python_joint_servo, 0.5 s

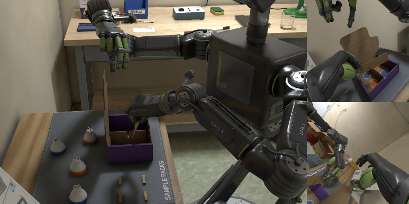R joints 81 42 -39 96 111 -72 -32, 478 -93 325, 26 46 -85, 4 87 49, 55, tips 15 12 124, 23 82 125, 6 82 125, -10 40 66, -21 40 59. L joints 74 36 -63 117 70 -54 38, 442 -35 164, 0 -45 -89, -67 66 -33, 0, tips 15 -42 124, 24 -54 125, 6 -54 125, -10 -43 56, -22 -42 51. Torso joints 342. Base. Camera 903 769 754, -46 -73 -50, -84 54 0
right.servo_j([1.414, 0.726, -0.683, 1.669, 1.946, -1.251, -0.565])
right.gripper.move(0.055)
right.move_thumb(0.015, 0.012, 0.124)
right.move_index(0.023, 0.082, 0.125)
right.move_middle(0.006, 0.082, 0.125)
right.move_ring(-0.010, 0.040, 0.066)
right.move_little(-0.021, 0.040, 0.059)
left.servo_j([1.297, 0.634, -1.103, 2.037, 1.228, -0.938, 0.656])
left.gripper.move(0.000)
left.move_thumb(0.015, -0.042, 0.124)
left.move_index(0.024, -0.054, 0.125)
left.move_middle(0.006, -0.054, 0.125)
left.move_ring(-0.010, -0.043, 0.056)
left.move_little(-0.022, -0.042, 0.051)
torso.move(0.342)
base.move(0.000, 0.000, 0.000)

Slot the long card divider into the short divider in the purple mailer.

right.servo_j([1.449, 0.700, -0.782, 1.390, 1.769, -1.376, -0.941])
right.gripper.move(0.056)
right.move_thumb(0.015, 0.011, 0.124)
right.move_middle(0.006, 0.081, 0.125)
right.move_ring(-0.010, 0.040, 0.065)
right.move_little(-0.022, 0.039, 0.058)
left.servo_j([1.523, 0.287, -1.284, 1.890, 1.007, -1.402, 1.116])
left.move_thumb(0.017, -0.059, 0.117)
left.move_index(0.022, -0.046, 0.122)
left.move_middle(0.005, -0.047, 0.121)
left.move_ring(-0.010, -0.044, 0.055)
left.move_little(-0.021, -0.042, 0.051)
torso.move(0.340)
